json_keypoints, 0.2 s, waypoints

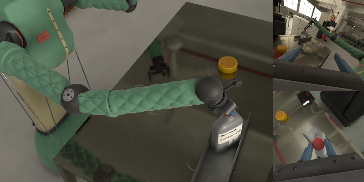R 1116 -77 1093, 20 46 -87, 92 -39 0, 39. L 475 451 1237, 54 -83 -13, -82 -55 17, 110. Camera 1382 -904 2141, -43 53 -73, 84 53 -12
{"right": {"points": [1092.8, -132.2, 1197.1, 1089.3, -65.5, 1093.3, 1143.2, -88.4, 1093.2]}, "left": {"points": [410.4, 551.1, 1252.4, 421.7, 415.2, 1248.2, 527.8, 486.8, 1225.7]}}

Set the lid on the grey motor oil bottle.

{"right": {"points": [1092.7, -131.3, 1192.2, 1090.8, -65.4, 1088.3, 1141.4, -87.0, 1088.2]}, "left": {"points": [411.1, 551.4, 1252.1, 422.2, 415.5, 1247.8, 528.4, 487.1, 1225.4]}}
